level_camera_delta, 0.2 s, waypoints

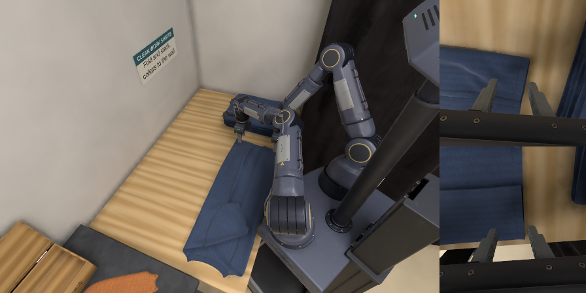R 254 918 827, 0 100 0, 39 0 92, 48. L 77 918 901, 0 100 0, 39 0 92, 48. Base. Camera 980, -3 74 67, 100 5 0

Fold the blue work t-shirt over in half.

R500502500 L499502500 B500500500
